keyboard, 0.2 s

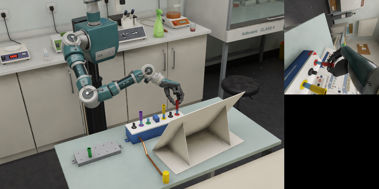R 151 826 1370, 29 76 -58, 91 -3 42, 10, tips 15 32 124, 24 56 126, 6 58 125, -10 42 57, -22 41 52. Base. Camera 968, -2 49 87, 100 4 0

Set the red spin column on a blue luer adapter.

> f5 x10
